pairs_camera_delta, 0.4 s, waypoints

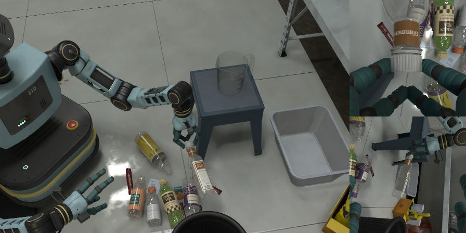R -224 229 1207, 65 -34 68, 25 -74 -62, 112, tips 19 -66 131, 19 66 131, -19 66 131, -19 -66 131. L 47 93 1466, 13 78 61, -95 27 -14, 27, tips 18 20 130, 19 -23 131, -19 -5 130, -19 4 130. Camera 1477, -4 -62 -78

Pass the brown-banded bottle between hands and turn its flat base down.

R: position x=+23 y=-11 z=-14 rotation rx=+1.7 ry=+4.5 rz=-3.0 thumb thumb_x=+0 thumb_y=+0 thumb_z=+0 index index_x=+0 index_y=+0 index_z=+0 middle middle_x=+0 middle_y=+0 middle_z=+0 ring ring_x=+0 ring_y=+0 ring_z=+0 | L: position x=-86 y=-37 z=-106 rotation rx=-16.7 ry=-20.8 rz=+3.5 grip=-14 thumb thumb_x=+0 thumb_y=-27 thumb_z=-13 index index_x=+0 index_y=+44 index_z=-27 middle middle_x=+0 middle_y=+37 middle_z=-31 ring ring_x=+0 ring_y=-37 ring_z=-31
